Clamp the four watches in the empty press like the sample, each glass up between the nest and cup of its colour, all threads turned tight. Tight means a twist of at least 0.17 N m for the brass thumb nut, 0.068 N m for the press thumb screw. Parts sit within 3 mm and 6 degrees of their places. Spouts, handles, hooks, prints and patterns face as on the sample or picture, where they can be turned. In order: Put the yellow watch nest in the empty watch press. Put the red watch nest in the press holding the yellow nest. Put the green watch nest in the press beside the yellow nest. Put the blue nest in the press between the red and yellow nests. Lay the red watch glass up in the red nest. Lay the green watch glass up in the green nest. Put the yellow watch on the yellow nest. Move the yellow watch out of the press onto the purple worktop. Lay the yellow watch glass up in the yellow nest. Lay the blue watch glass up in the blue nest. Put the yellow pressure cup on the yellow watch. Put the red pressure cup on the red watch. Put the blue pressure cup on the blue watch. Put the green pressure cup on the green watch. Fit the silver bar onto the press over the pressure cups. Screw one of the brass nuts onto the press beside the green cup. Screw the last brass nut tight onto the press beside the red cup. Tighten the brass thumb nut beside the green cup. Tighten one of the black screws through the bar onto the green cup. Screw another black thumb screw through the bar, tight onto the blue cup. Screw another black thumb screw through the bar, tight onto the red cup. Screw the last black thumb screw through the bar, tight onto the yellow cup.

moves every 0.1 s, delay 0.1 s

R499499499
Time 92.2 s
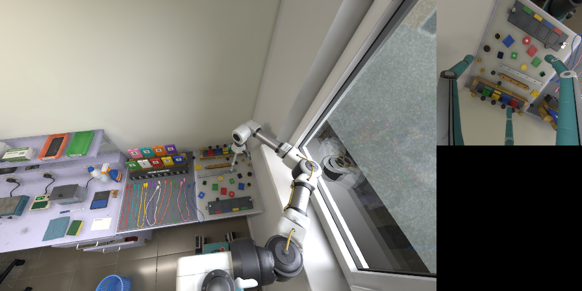C556 R528744387500600500401500490175t500404700i583548700m417548700e597670330 E494556

B500500502
B498501508
B497502516
R498498498 B495503525
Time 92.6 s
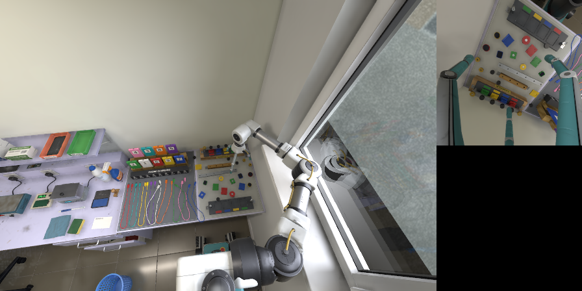C556 R528745387499600500401499490175t500404700i583548700m417548700e596670330 E494556

B494504533
B492505540
B491506547
B489506555
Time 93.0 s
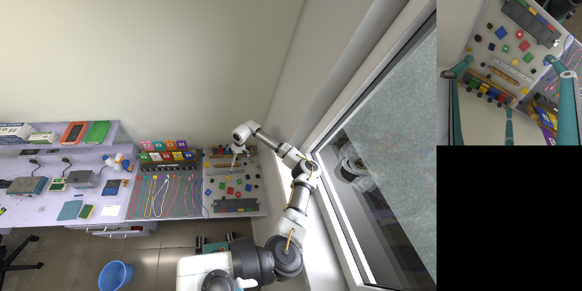C556 R527744387499600500401499490175t500404700i583548700m417548700e596670330 E494556

B488507561
B487507567
B486508571
B485509576
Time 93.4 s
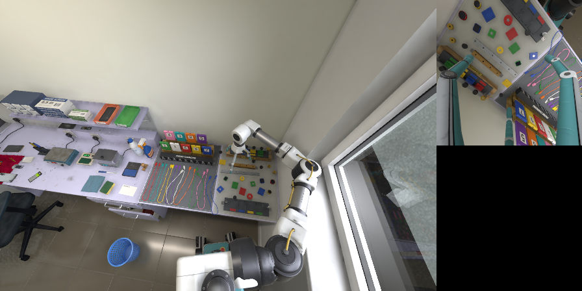C556 R528744387500600500401500490175t500404700i583548700m417548700e596670330 E494556

B484509579
B483509582
B483509584
B483510586
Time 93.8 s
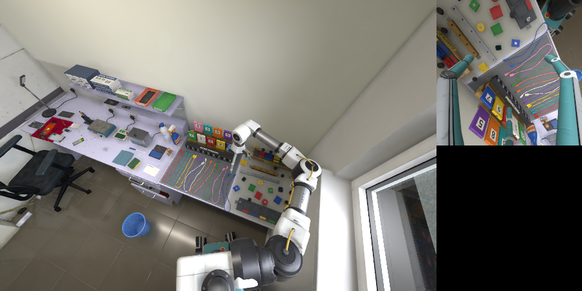C556 R528744387500600500401500490175t500404700i583548700m417548700e596670330 E494556

B483509586
B483509586
B483509584
B484509582
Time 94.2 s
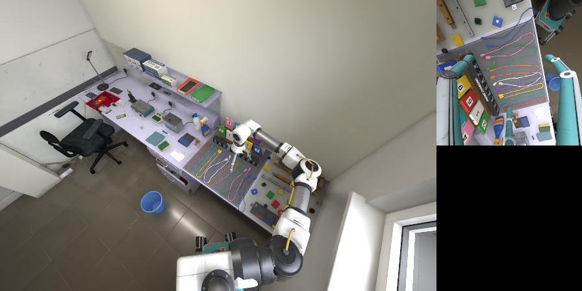C556 R528744387500600500401500490175t500404700i583548700m417548700e597670330 E494556

B484509579
B485509576
B486508571
B487507566
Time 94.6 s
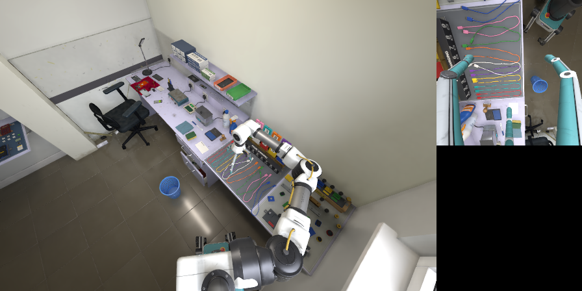C556 R529744387500600500401500490175t500404700i583548700m417548700e597670330 E494556

B488507560
B489506553
B491505547
B492505540
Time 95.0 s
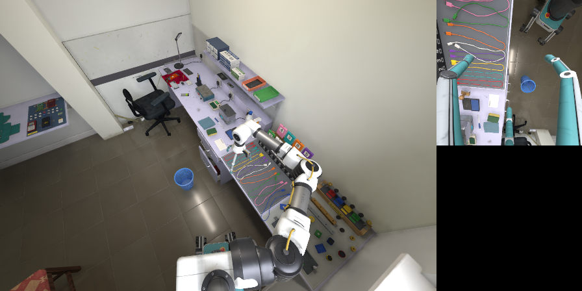C556 R529744387500600500401500490175t500404700i583548700m417548700e598670330 E494556

B494504532
B495503523
B497502515
B499501507
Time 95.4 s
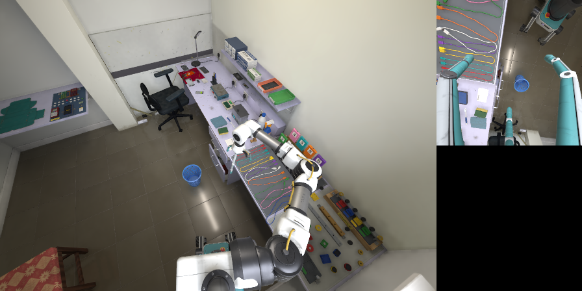C556 R529744387500600500401500490175t500404700i583548700m417548700e598670330 E494556

hold
hold
hold
hold
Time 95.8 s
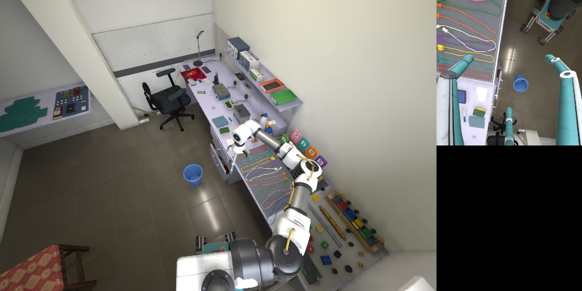C556 R528744387500600500401500490175t500404700i583548700m417548700e597670330 E494556

hold
hold
E489500
E466500
E435500
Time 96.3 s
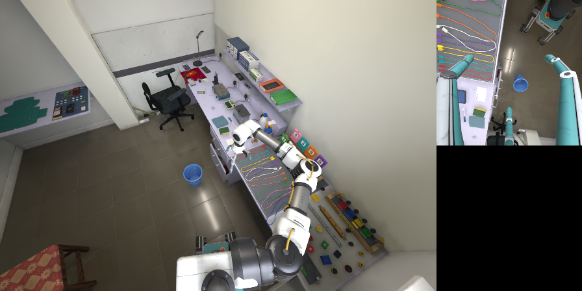C556 R525744388500600500401500488175t500404700i583548700m417548700e595670332 E493556

E402500
E375500
E354500
E344501
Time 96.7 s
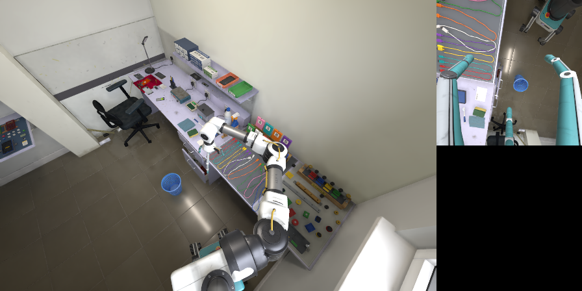C556 R462744385500600500414500449175t500404700i583548700m417548700e548670362 E469556

E344501
E354501
E374500
E403500
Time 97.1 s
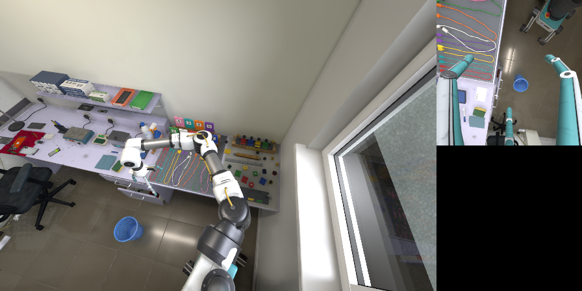C556 R378744331500600500462500408175t500404700i583548700m417548700e460670365 E432556

E438500
hold
hold
hold
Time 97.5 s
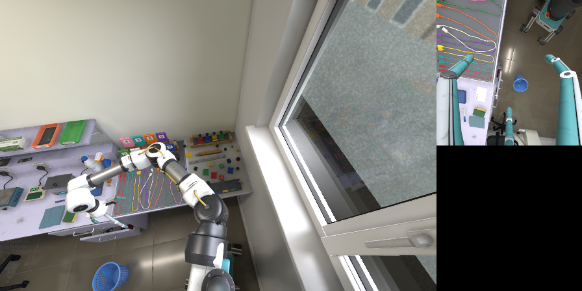C556 R356744295500600500488500401175t500404700i583548700m417548700e426670349 E417556

hold
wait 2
R498500499500501502500
R492503500499501506500
R477508503496503515500
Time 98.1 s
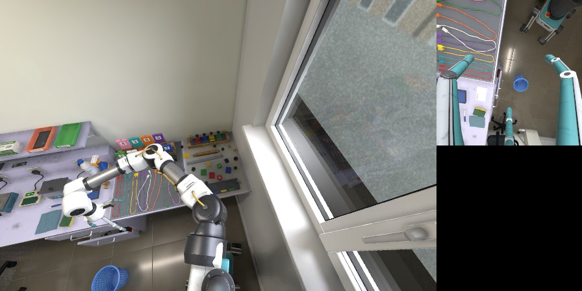C556 R354745294498600499488499401175t500404700i583548700m417548700e426670349 E416556

R461514505493504526500
R446518510490506537500
R435518514487506545500
R433514519486506550500
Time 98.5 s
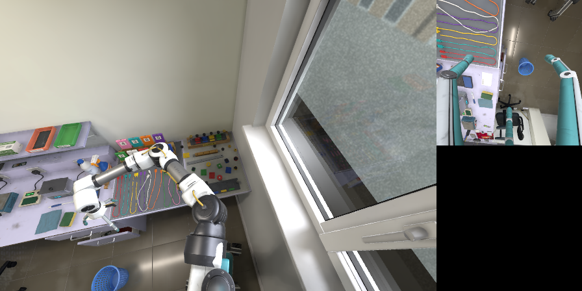C556 R337750296466594492485486402175t500404700i583548700m417548700e433675355 E416556

R434509524486505553500
R442505531485504554500
R451501538484503554500
R464496551483504551500
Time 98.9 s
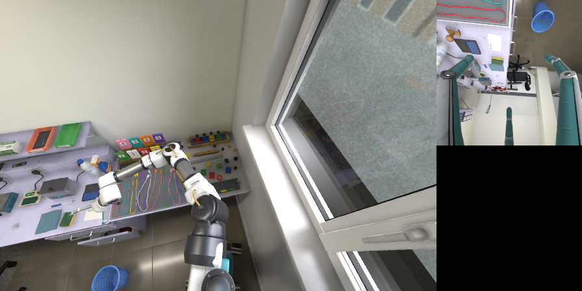C556 R314751304422560482494464407175t500404700i583548700m417548700e446686360 E416556

R477492563483505548500
R491488575484510542500e545566484
R503487583486516537500e540564478
R513486588488523532500
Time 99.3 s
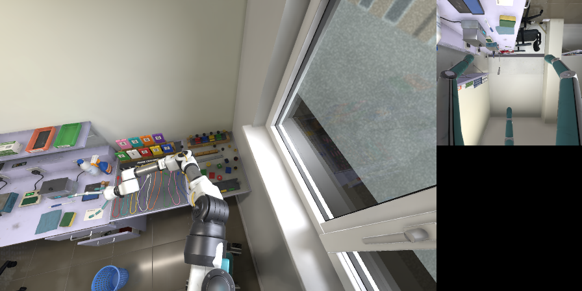C556 R306744324403515482508448415175t500404700i583548700m417548700e459704357 E416556

R519485590490528529500
R525484588491532527500
R531483586491535524500
R537483582491538522500e515553444
